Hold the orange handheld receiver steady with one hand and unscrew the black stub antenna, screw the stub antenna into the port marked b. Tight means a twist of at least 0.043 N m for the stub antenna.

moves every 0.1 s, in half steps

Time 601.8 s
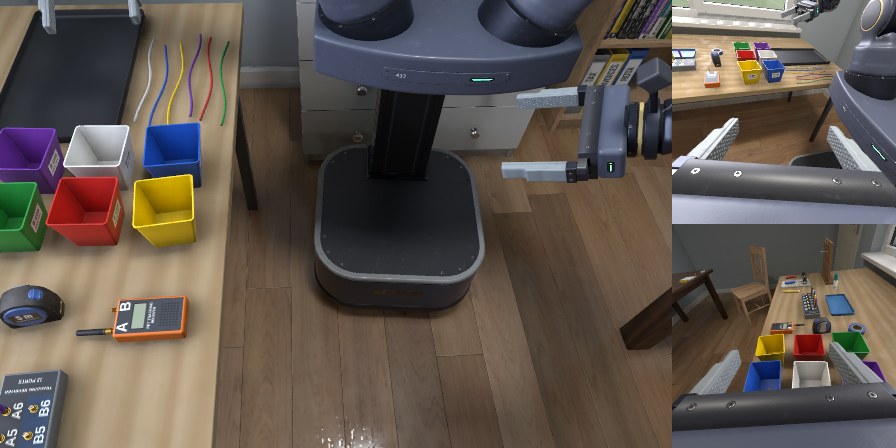C557 R416617416516535408401504484110e449531463 L561621368415541532533495594110e625536397

R501498502 L501498502
R500504496502502499500
R498512486505506496500
R496522471511512491500
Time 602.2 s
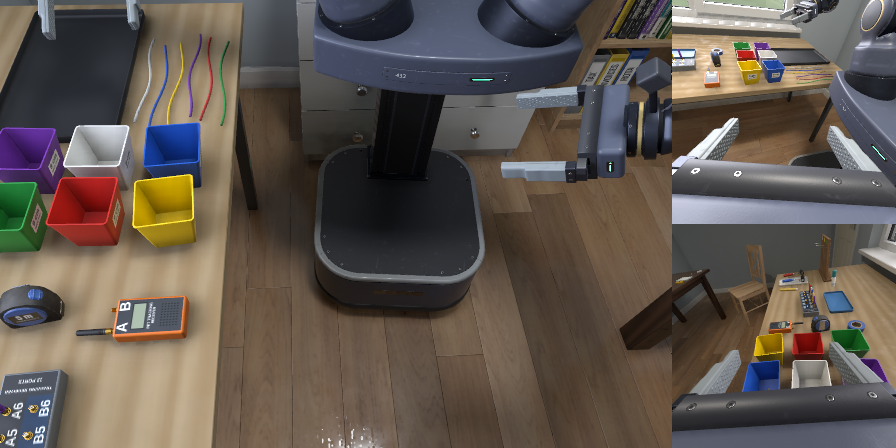C557 R416619414514537408401506487110e449531462 L560621368415541532533495594110e625536397

R495534459517518488497
R492542449519522485500
R493546444521524484500
R494546443522526486500
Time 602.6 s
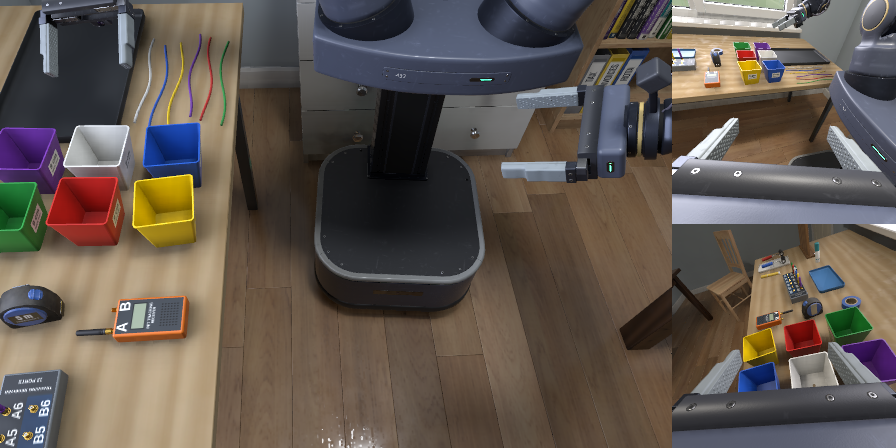C557 R414629402505549413402518505107e449531459 L560621368415541532533495594110e625536397

R498544442522526486500
R501544443525526487500
R503546442525526487497
R506542445524526489500
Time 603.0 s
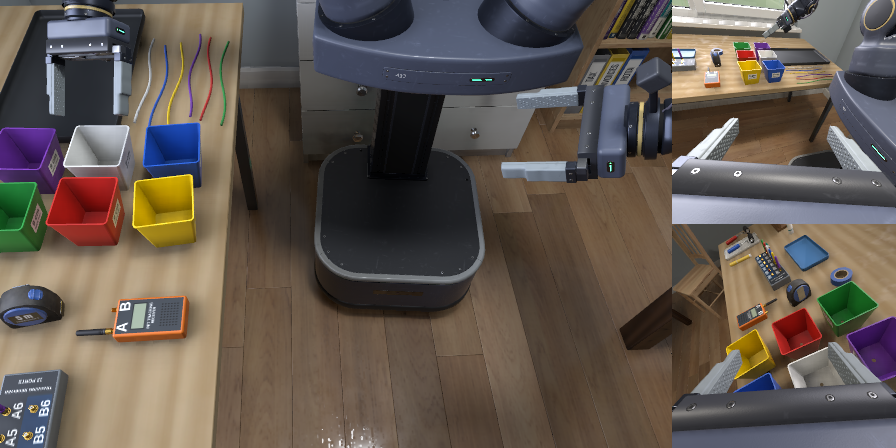C557 R414639390495563423407525527107e449532453 L561621368415541532533495594110e625536397

R507538442524528489500
R511530445525528493500
R513524446524528496497
R516518447521528497500
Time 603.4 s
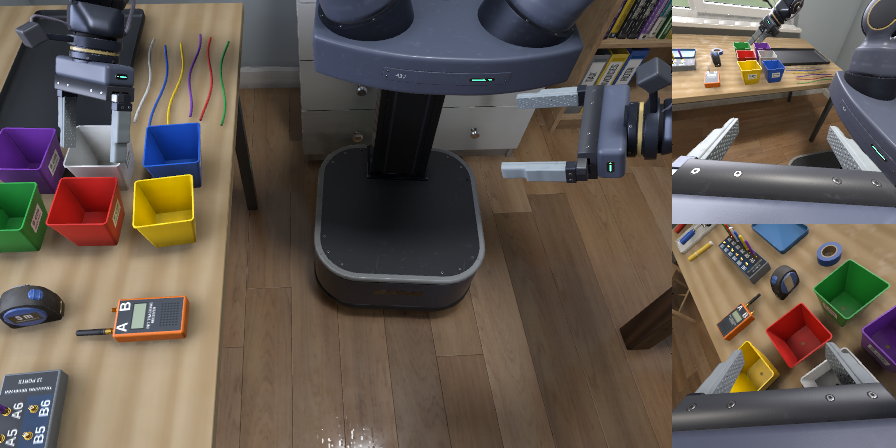C557 R416645377484576437416523549101e449533446 L561621368415541532533495594110e625536397

R517514449522528499500
R520510456520524500500
R518504466514520502500e542490422
R516502471511516504500e557488416
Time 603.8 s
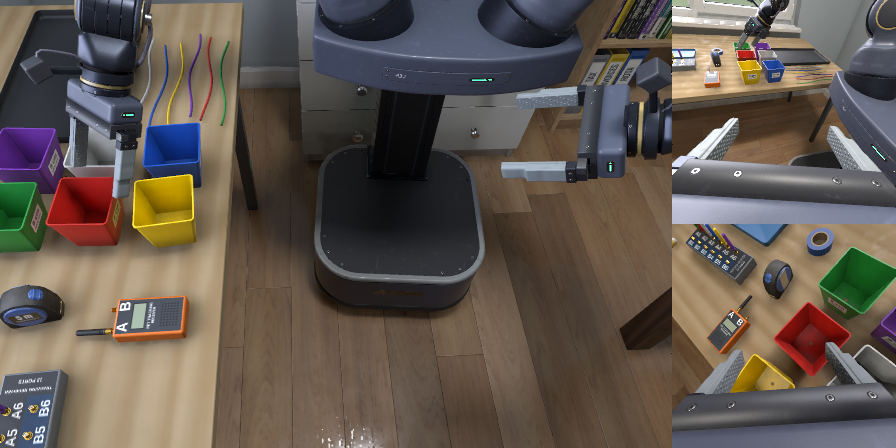C557 R419648368475583450425516565101e453532435 L561621368415541532533495594110e625536397

R514500472511516504500
R515500469511518504497
R516500467510520507500
R522498460511522510500
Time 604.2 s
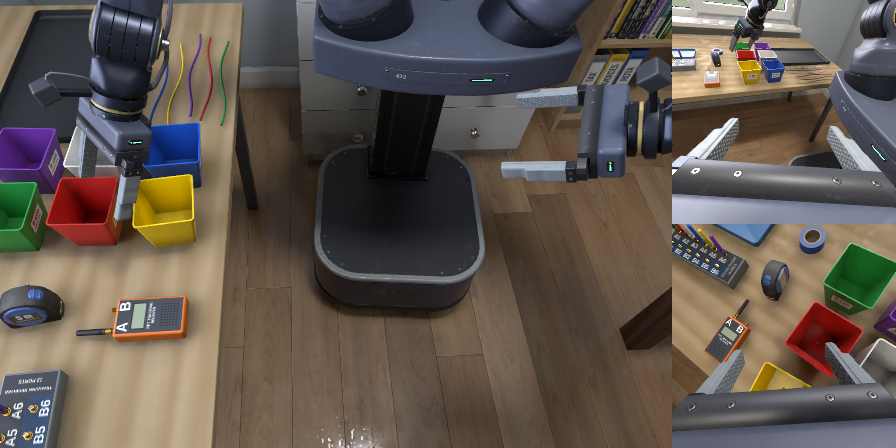C557 R422649361466586461435508575098e466531418 L560621368415541532533495594110e625536397

R526496456510524513497
R531494451509528516500
R537494446509530520500
R542494446505530522500e618542430
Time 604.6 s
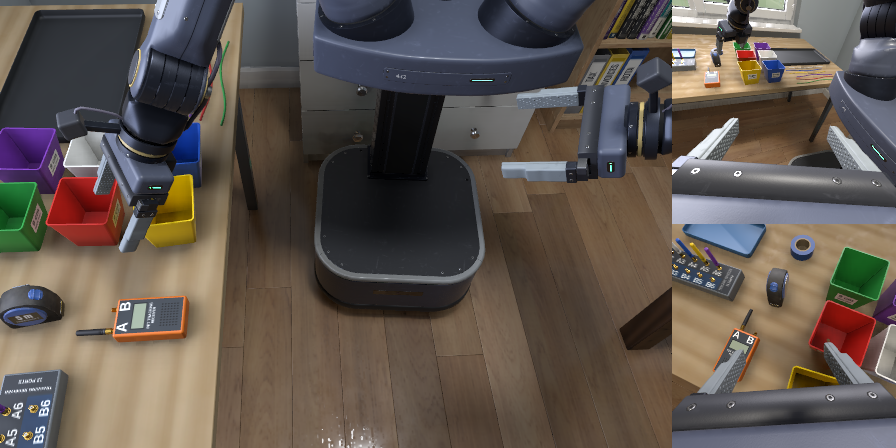C557 R429648350449583476451496587097e491536399 L561621368415541532533495594110e625536397

R543494448502528523500e605548445
R542494453498526525497e596552455
R549496452494526527496e598558461
R550494456493526527500e585556469
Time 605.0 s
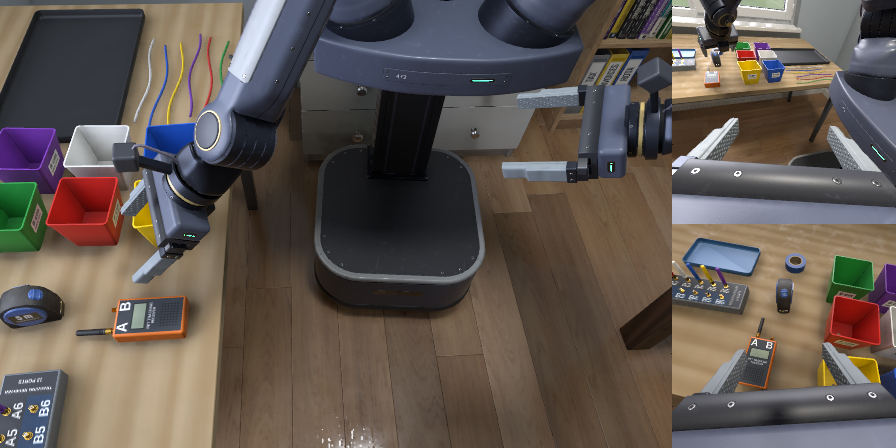C557 R439647340432572486471491595093e512546390 L561621368415541532533495594110e625536397

R553494457490524526500e576558475
R553496461485524526500e573562478
R544512465485522526500e559572476
R528540465485518524500e536590467
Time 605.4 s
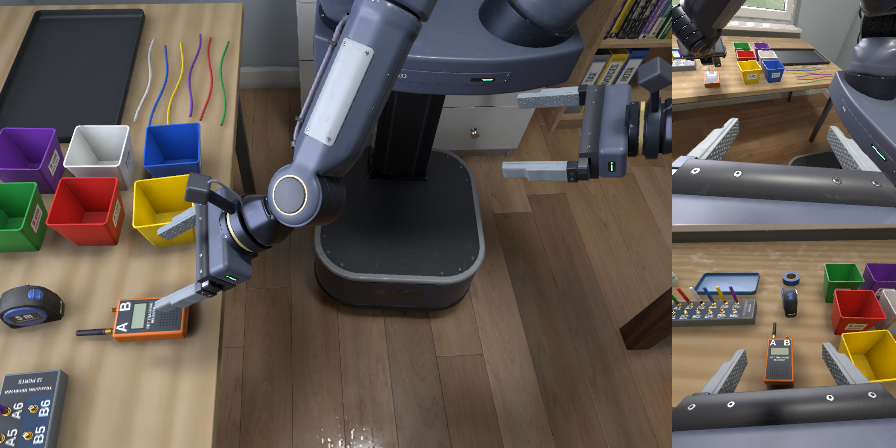C557 R449648331417556492489496599093e527559385 L561621368415541532533495594110e625536397

R504566474488514518496e512598464
R483576486493508510500
R473570494497502503495
R476550500
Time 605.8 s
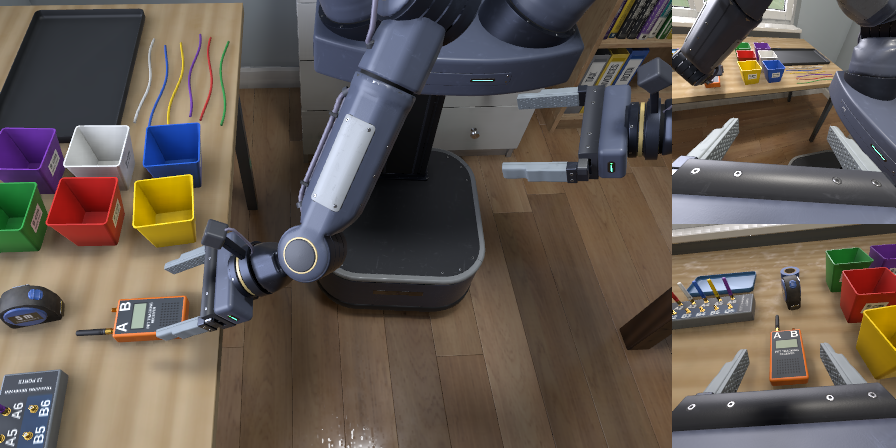C557 R446663328413550495494500600088e527577378 L561621368415541532533495594110e625536397

R486530502500500500500
R494512501
hold
hold
hold
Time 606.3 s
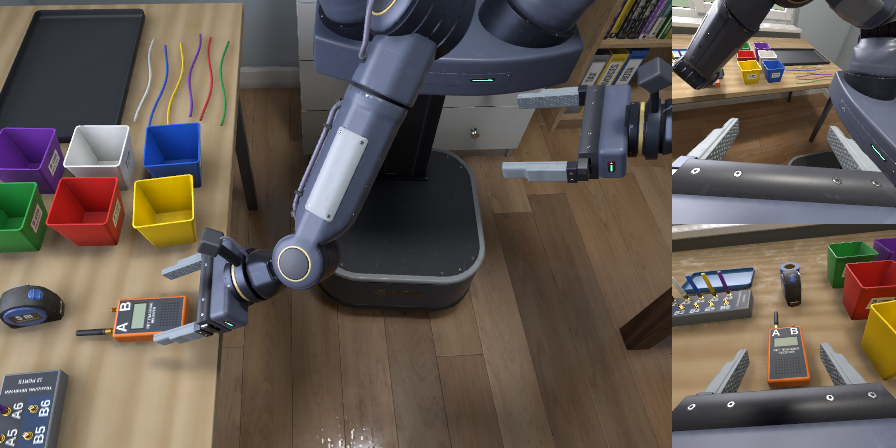C557 R445666328414550495494500600088e526580377 L561621368415541532533495594110e625536397

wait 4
R500498504
hold
hold
hold
R487510501500500500492
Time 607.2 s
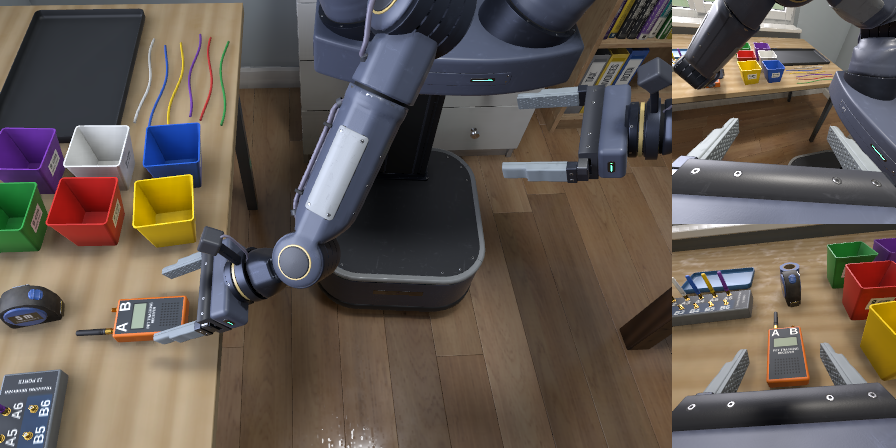C557 R445666328414550495494500600088e526580377 L561621368415541532533495594110e625536397

R475526502
R459538501
R452542500500498500500
R454536501
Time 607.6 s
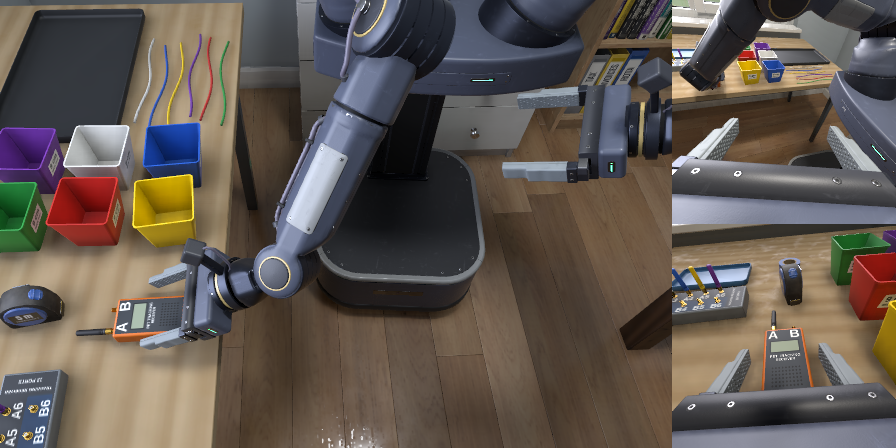C557 R437673328413550495494499600080e520587375 L561621368415541532533495594110e625536397

R465524500
R473516499
R478512499
R487506501
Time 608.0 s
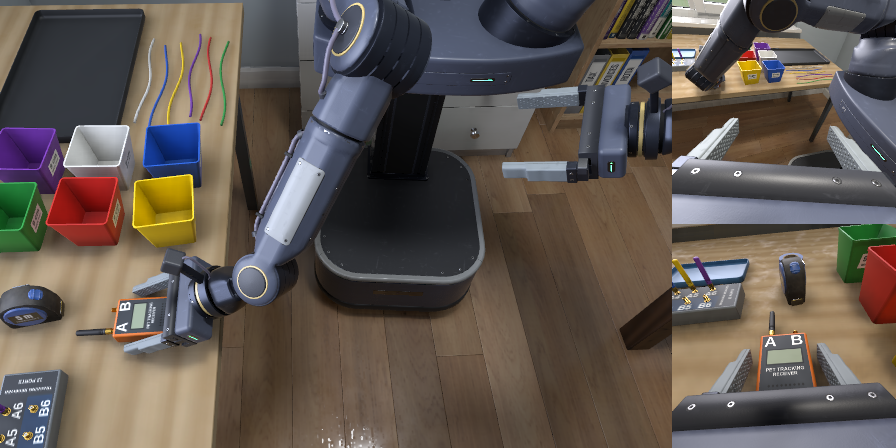C557 R430678328414550494493500600080e515591373 L561621368415541532533495594110e625536397

hold
R501498502
R501498502498500501460
R499498503498500501460
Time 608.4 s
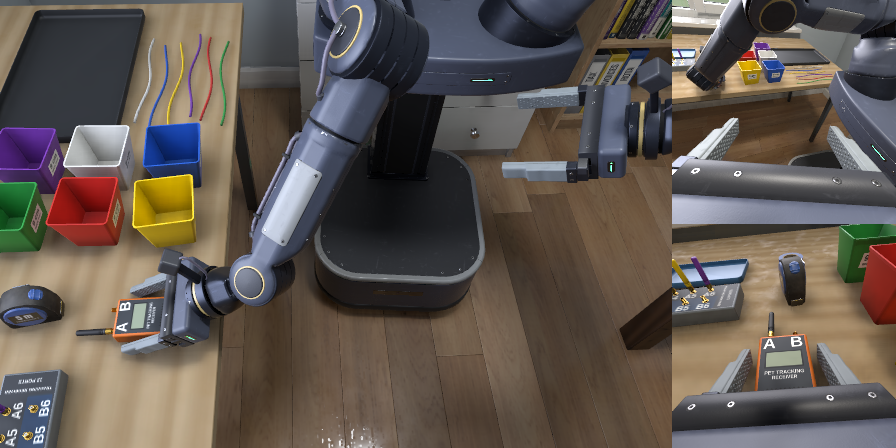C557 R430678328413550494493500600080e515592373 L561621368415541532533495594110e625536397

R499498503500500500460
hold
hold
R501498502500500500460
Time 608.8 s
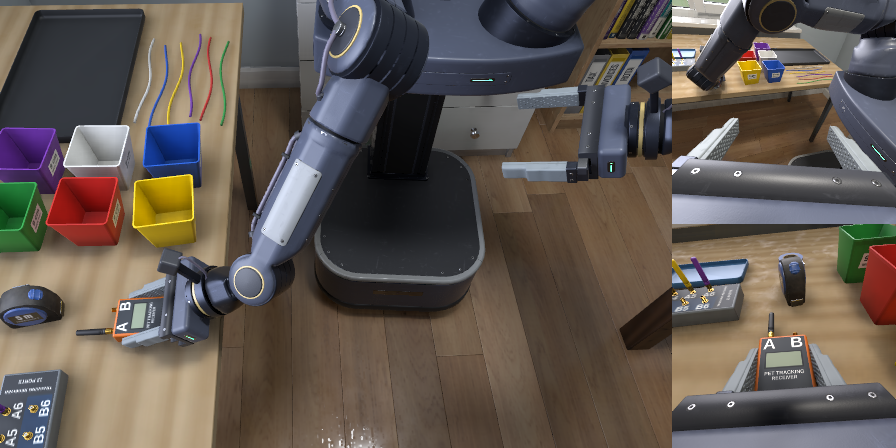C557 R430678328413550494493500600060e515592373 L561621368415541532533495594110e625536397

R501498502500500500490
R501498502500500500490
R501498502500500500490
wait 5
R500480500
R500458500 L501500502500500500497
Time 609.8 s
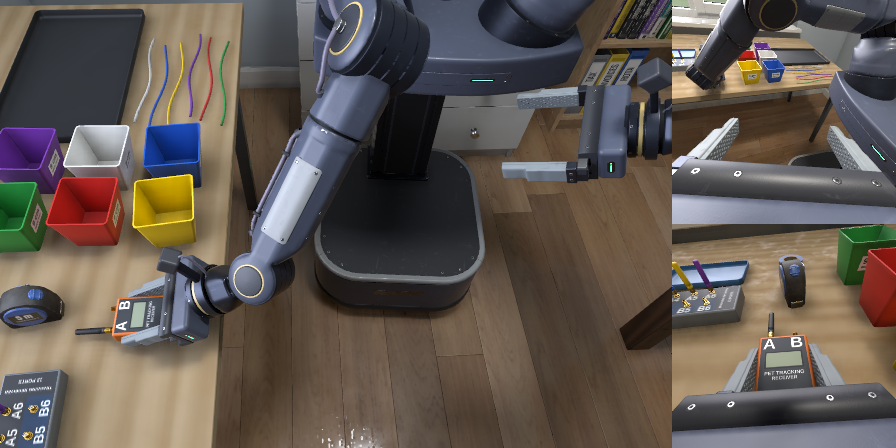C557 R430675328413550494493500600060e515591373 L561621368415541532533495594110e625536397

R499430503e510448507
R500412504e512432512 L502498504500500500494
R503396503501498497500e507416516
R508398503505496496500e499410522 L499498503498500501496
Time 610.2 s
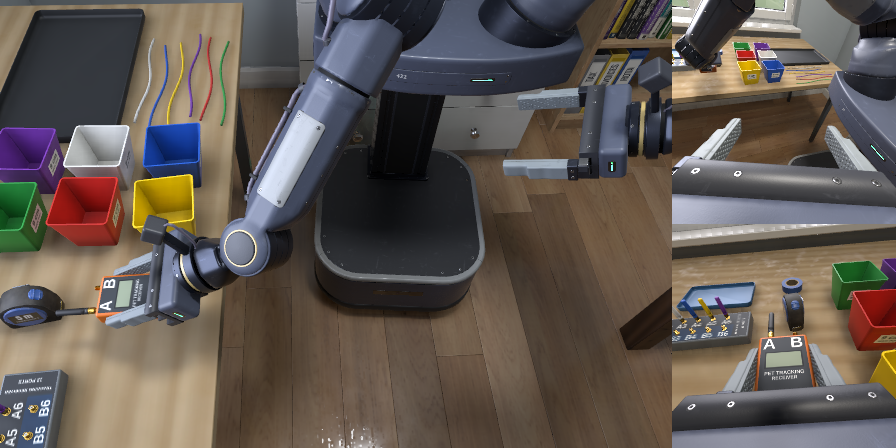C557 R430657328414551493492499600060e517576376 L561621368415541532533495594100e626536397

R518416505509488491500 L502500499495502502500
R529446507516480486500 L505498498491506504497
R537474505521474482500 L507498497487510506500
R538492507520474480500 L509496496484512507497
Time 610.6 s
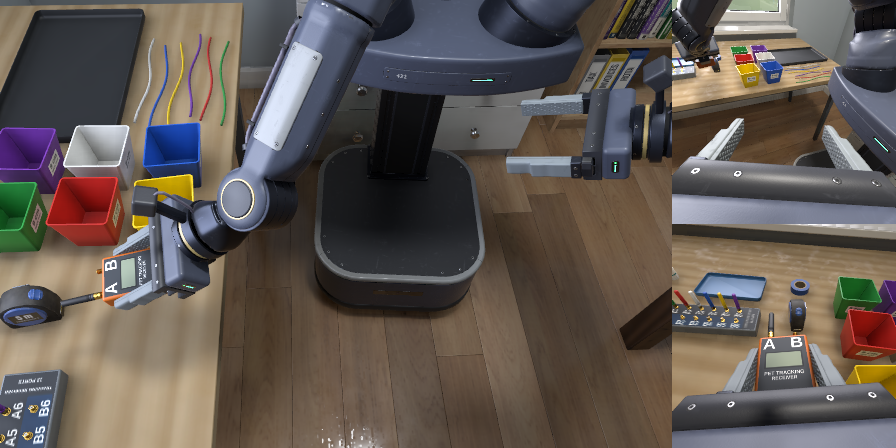C557 R437647329422561488476489597060e516559382 L562621367415541534538503593094e626537397

R539502509520474480500 L513496494481512511500
R540504511520474480500 L515496493479514512496
R542504510518474481500 L515496493477516512500
R546502510518472481500 L515496493477516512497
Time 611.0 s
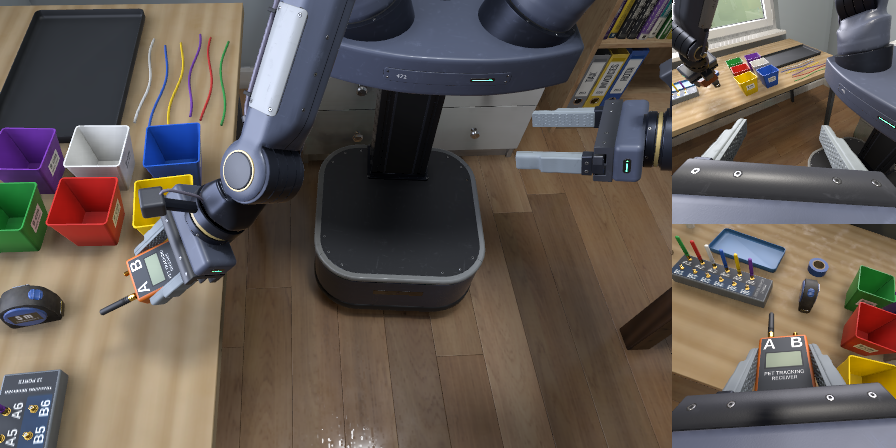C557 R445648330434573483456481588060e509549387 L565620365415539537547521586087e628539395

R549502511516472482500 L515496493477516512500
R550500513515472480500 L513496494476516511497
R554502513515472480500 L515496493476516511500
R558502513513470479500 L515496493477516512497
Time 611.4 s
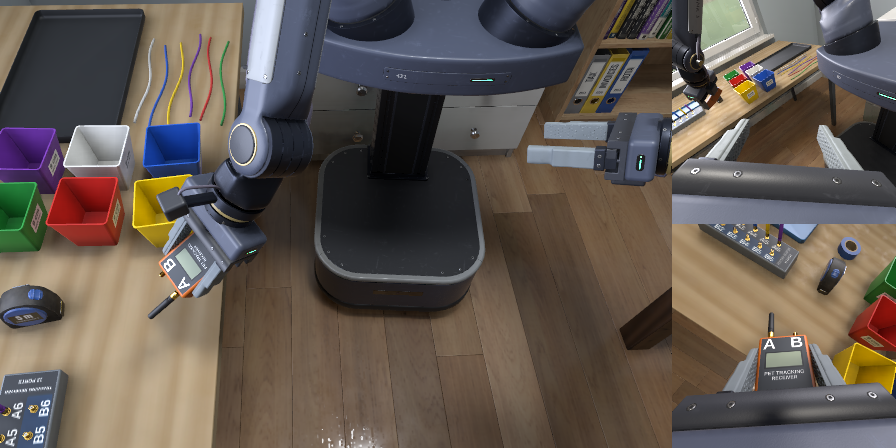C557 R457649333449583479436479574060e501541393 L568619364417538540554539575081e630541394

R559502515511470480500 L515496493477516512500
R561500514509470481500 L515498493477514512496
R564500515509470481500 L515498493477514512500
R566500516507468482500 L515496493475516513497
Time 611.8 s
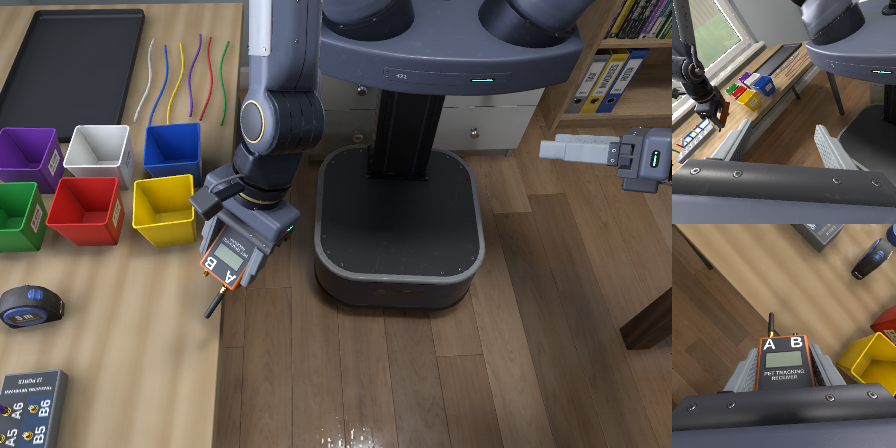C557 R468649335464590476420484558060e493535399 L571619362417537542556554563077e633543393

R566500516504468481500 L516496493476516511500
R571500517504468481500e470490520 L516496493476516511497
R572498518502468479500e471492517 L515496493477516512500
R575498517500468480500 L515496493477516512497
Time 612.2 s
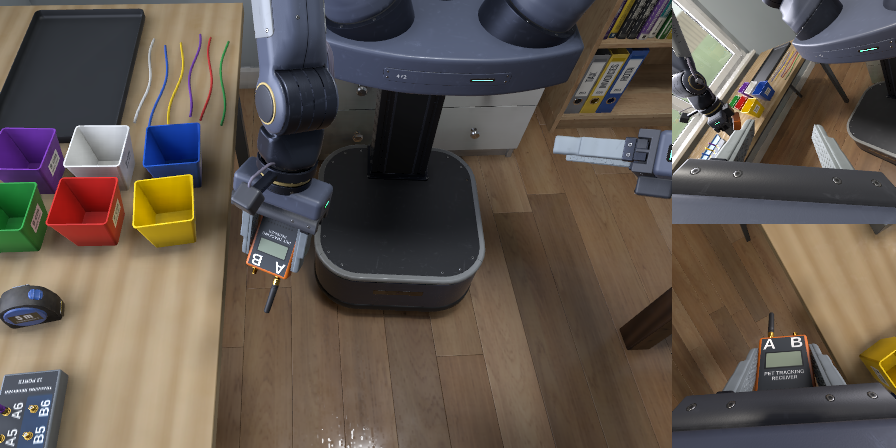C557 R485650339486595471406496535060e487533403 L575618360420538546557570543068e634545392

R574498518498468481500 L515498493477516512500
R576500519498468481500 L514498492477516512496
R576498519496468480500 L514496492476514511500
R578496518493468479500 L516496493476516511497
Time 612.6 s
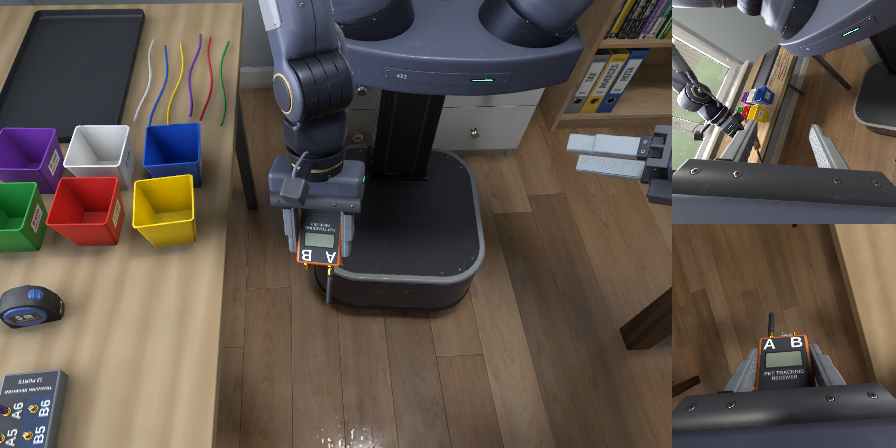C557 R501650342506595468401510511060e481532406 L578618358422539548555580523061e636547391

R578496518491468480500 L515496493477516512500
R578496518491470480500 L515498493477516512497
R581496519488470479500 L516498493477516512500
R578496518487470480500 L515498493477516512497
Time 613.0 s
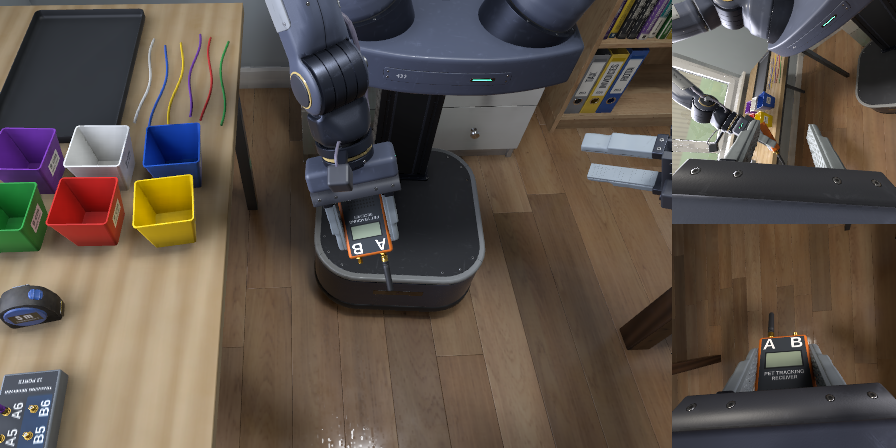C557 R518649345527589464404524488060e474535406 L581618356424541551549587503055e637549390

R579496520485470481500 L515496493475516513500
R578496518483472481500 L515496493476516511496
R578496518480474480500 L516496493476516511500
R575494515478476481500 L516498493477516512497
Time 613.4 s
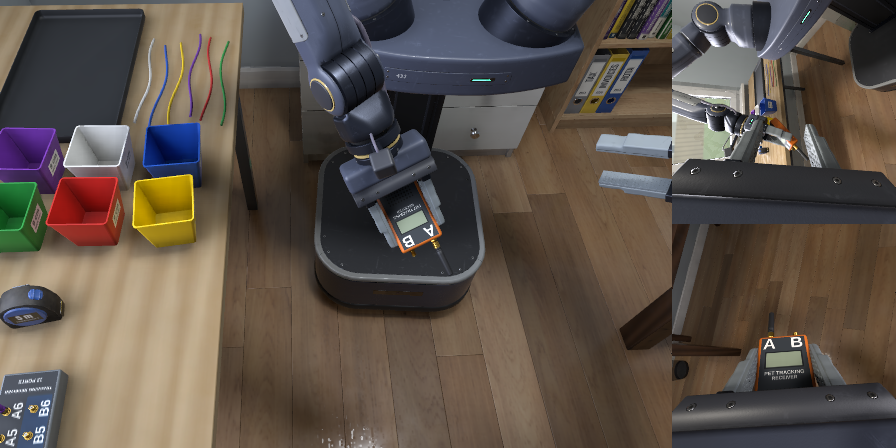C557 R534649348546579460412534465060e472539403 L585617354426543552540590482048e639551390

R573494516477476482500 L514498492477514512500
R569492517477478482500e510524474 L514498492477516512497
R566492516474480481500 L515496493476516511500
R564492515472480482500 L515498493476516511497
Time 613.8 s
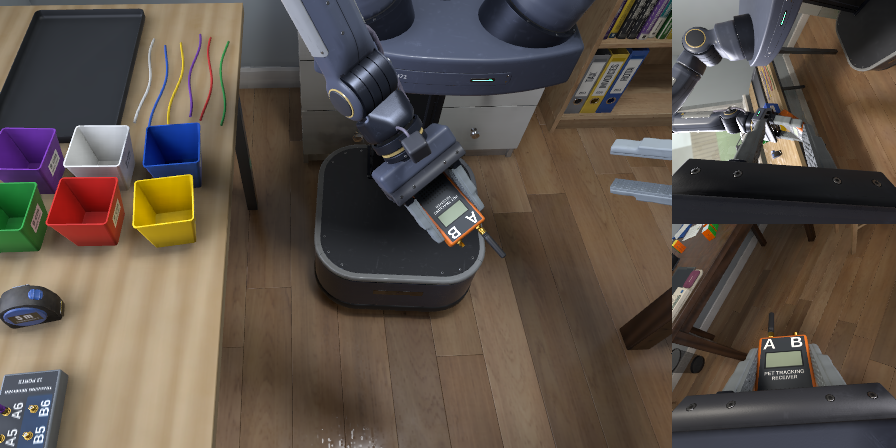C557 R549647351562565456424536446060e475543398 L588617352429546553529588463042e640553389

R558492513470482483500 L514496492477514512500
R557492514470484483500 L516498491475516513496
R554492513469488483500 L516498491477516512500
R549490511467490484500 L515498493476516511497
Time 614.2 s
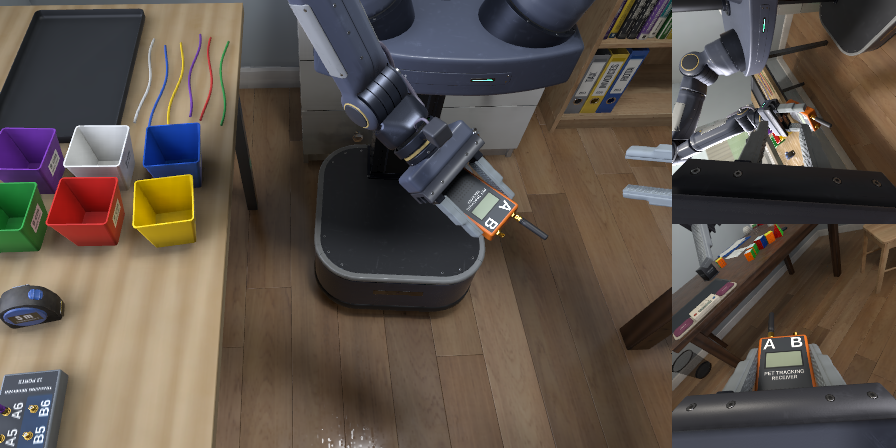C557 R561646354574546451435530431060e481549391 L591617349430548553516582445035e641555389

R542486512467492484500 L515498493476516511500
R538482512467494484500 L514496492477516512497
R534480511465496485500 L514496492477516512500
R529476511465498485500 L514498492477516512496
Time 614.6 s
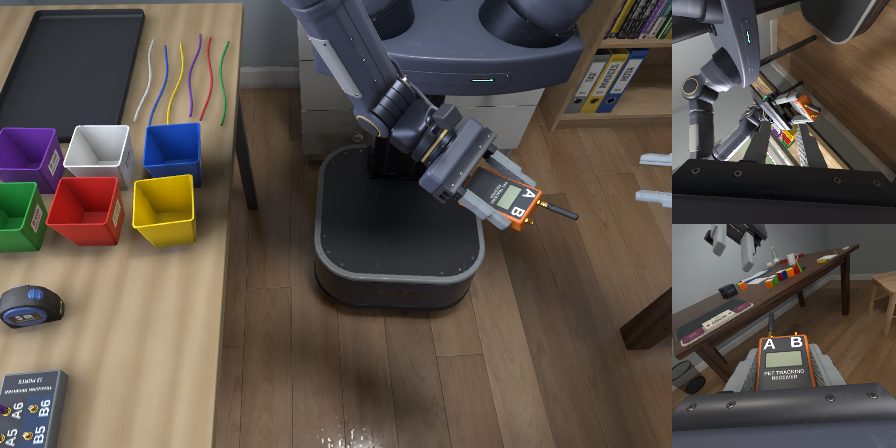C557 R568643355579527446440520423060e486557384 L594617347432551553503574433032e643556389

R525470511465500485500 L507502497476514511500
R520466511465502485500 L501506502478514510497
R516466511468504486500 L494510507482512508500
R510470509471504489500 L488514512486510508497
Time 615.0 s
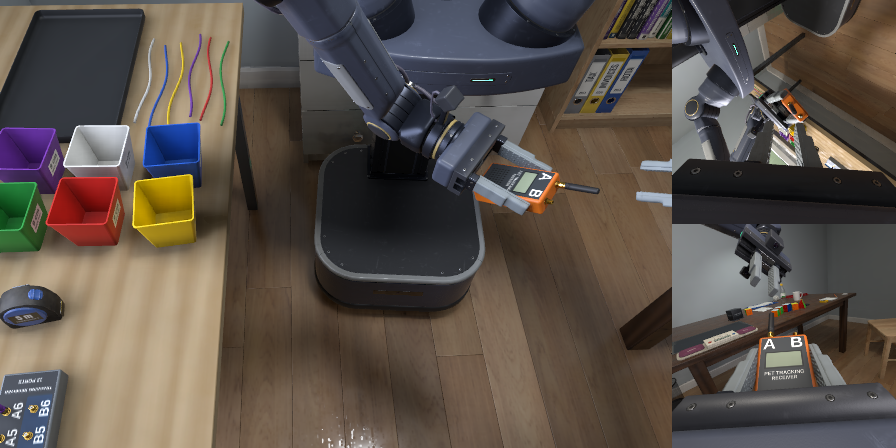C557 R573636357580503440440505420060e489566379 L594618347433554551489561422022e644557389

R508476508476502491500 L483516516
R505484506484502494500 L481514515
L487508510
R501496502
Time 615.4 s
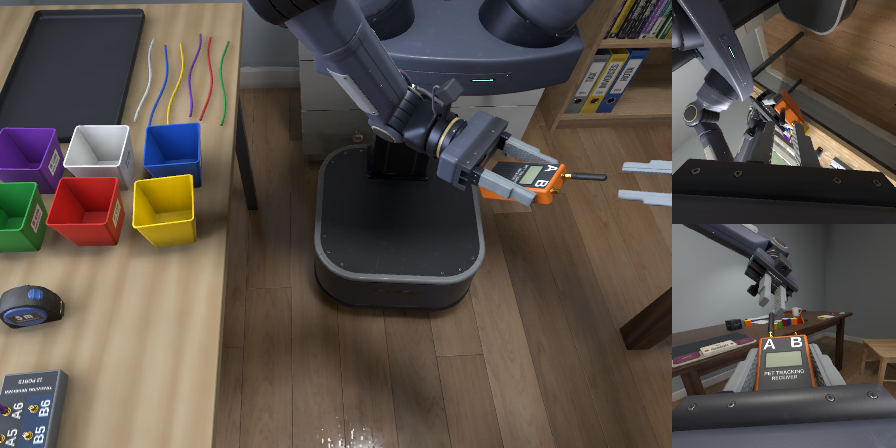C557 R574633358579494439439500421060e491570378 L592621349433554551487560421022e644556390

hold
L499498503
hold
hold
L497498503
L498496505
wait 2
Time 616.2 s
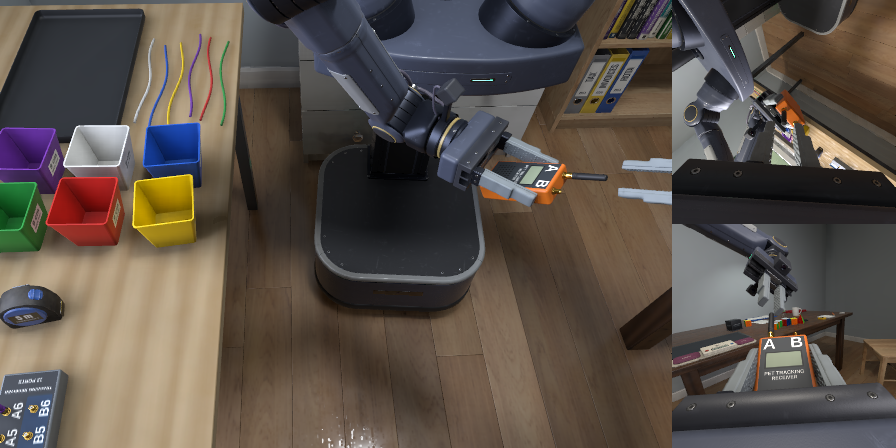C557 R574633358579494439439500421060e491570378 L592621350433554551487560421022e644556390

hold
L486508508488508508500
L477516517478516514500
L468524525475518518500
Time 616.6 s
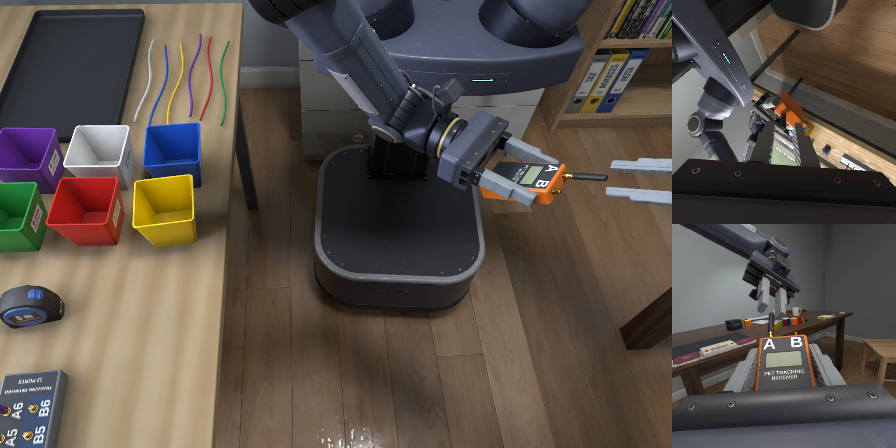C557 R574633358579494439439500421060e491570378 L589623352433555551478550417022e645556390

L464526527477518517500
L466526526477520517500
L473520523477520517497
L478514519475518518500
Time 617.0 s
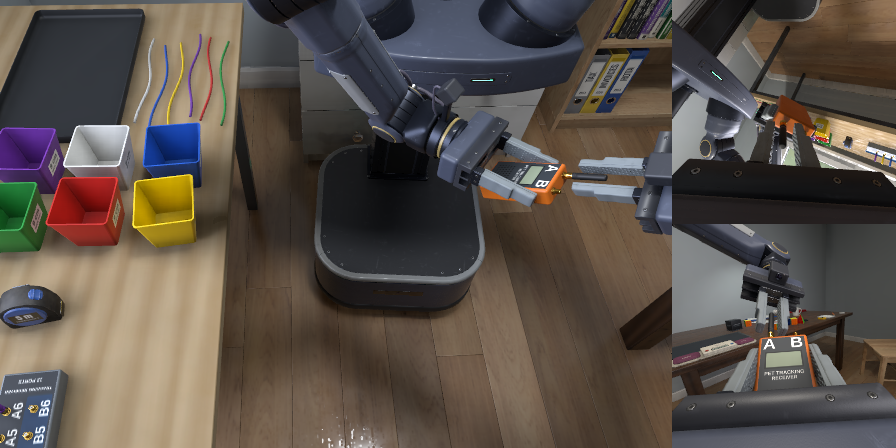C557 R574633358579494439439500421060e491570378 L582628357434555551460532414021e646557390

L484510514477516517500
L491506509487512510500
L497502503495504504500
hold
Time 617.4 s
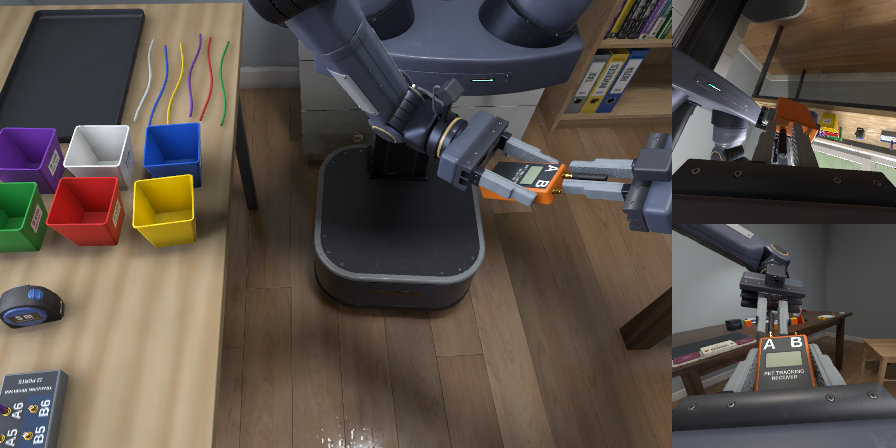C557 R574633358579494439439500421060e491570378 L581630358433555551453522414019e648559390

L499498503500500500481
hold
hold
hold
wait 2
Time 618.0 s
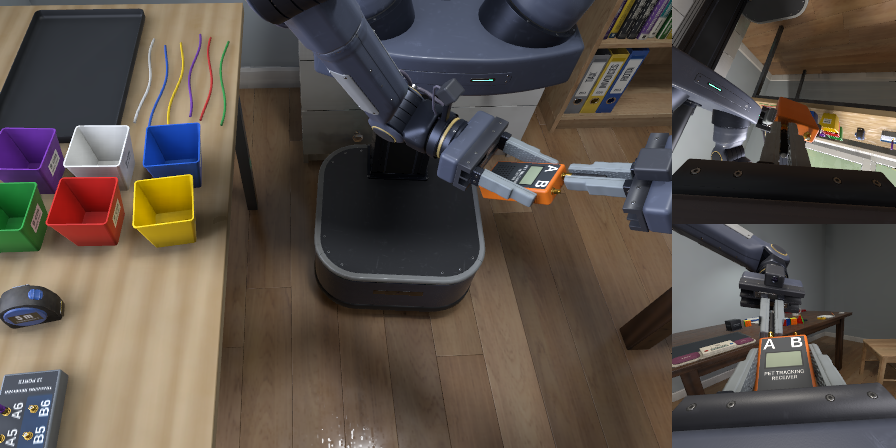C557 R574633358579494439439500421060e491570378 L581630358433555551453522415008e648559390

L498498501529474476500
L499498503560450453500
L499498503575438442500
L498498501577436442500
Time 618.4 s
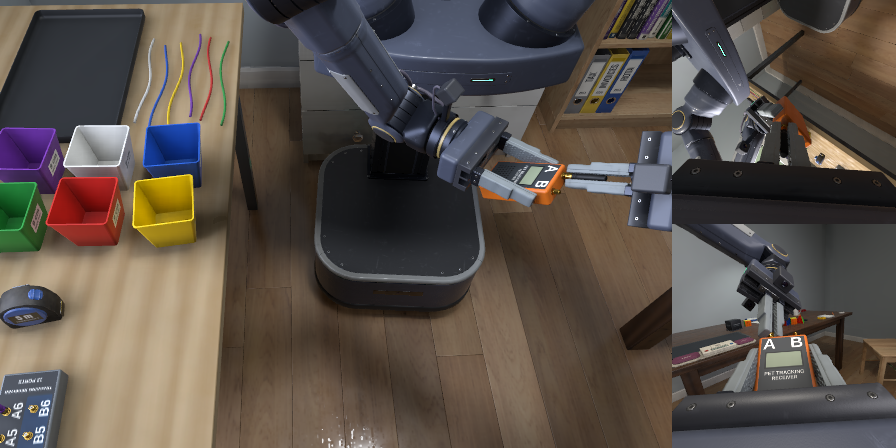C557 R574633358579494439439500421060e491570378 L581630358433554551495565424008e643555390

L498498501575438442500
L498498501570442445500
L498498501544462465500
hold
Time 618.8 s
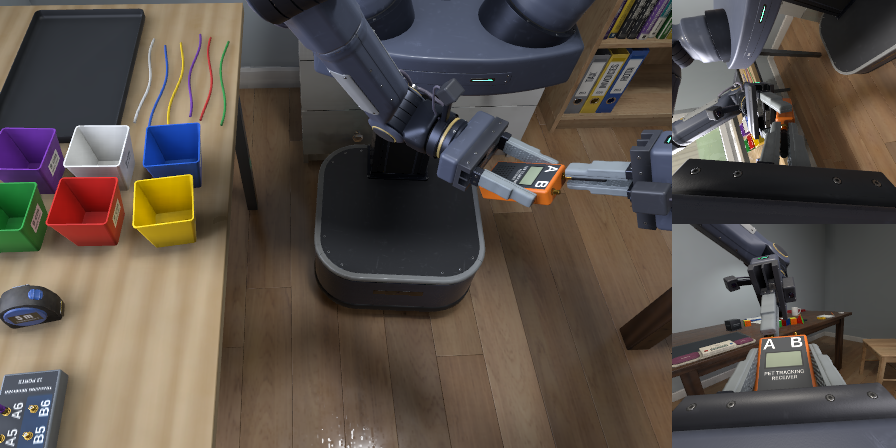C557 R574633358579494439439500421060e491570378 L581629358434555551538583460008e637551389

hold
hold
L498500501530476478500
L498498501558452454500
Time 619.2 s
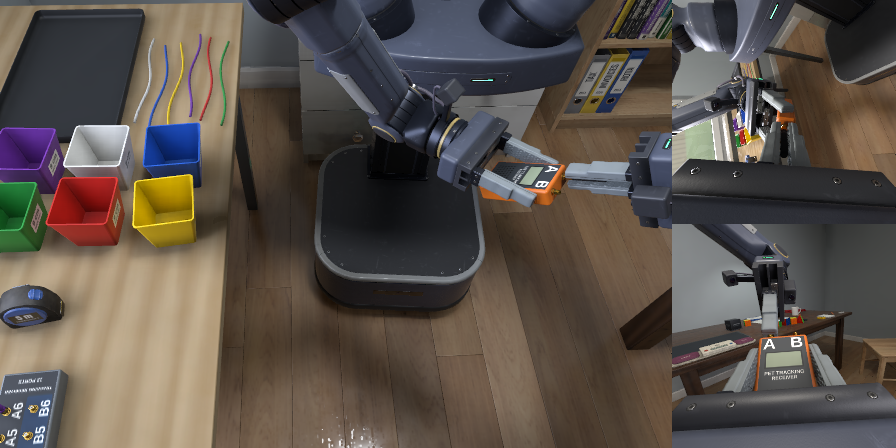C557 R574634358579495439439500421060e491570378 L581629358433554551552583480008e636551389

L498498501570442445500
L499496503570440445500
L499498503570440445500
L498498501572440446500
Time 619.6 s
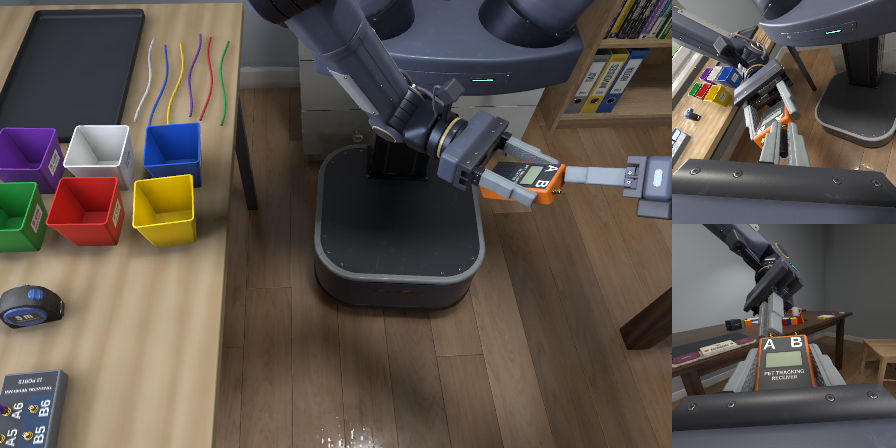C557 R574633358579494439439500421060e491570378 L581629358434555551575549545008e629547389

L498498501572440446500
L498498501570440445500
L498498501570442445500
L500498500574440445500
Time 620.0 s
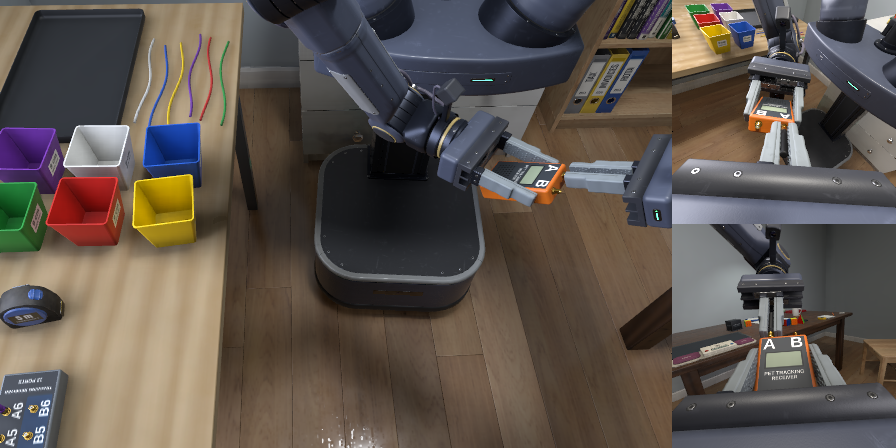C557 R574633358579494439439500421060e491570378 L580629358434555551553486584008e623545388

R499498503 L499498498572440446500e459498492
L500498500571440444500
L500498500571440444500
L500500500571440444500
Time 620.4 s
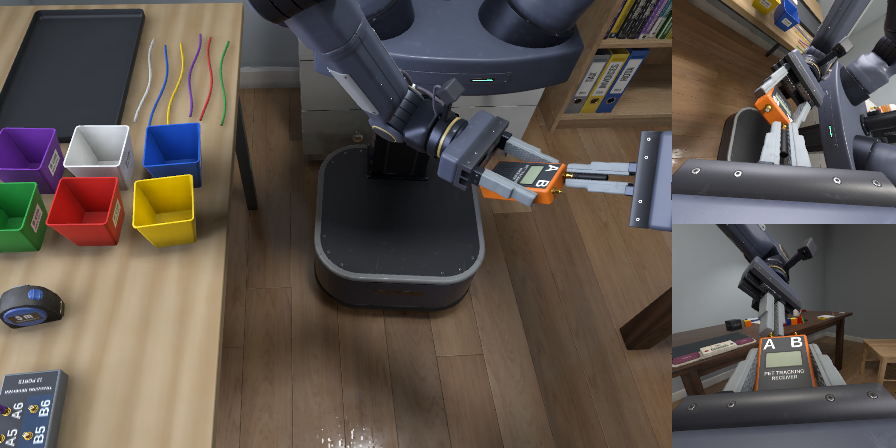C557 R574633358579494439439500421060e491570378 L580629358433555551498431572008e615544387

L500500500571440444500
L500500500570440447500
L502498499571440444500
L502498499569444448500
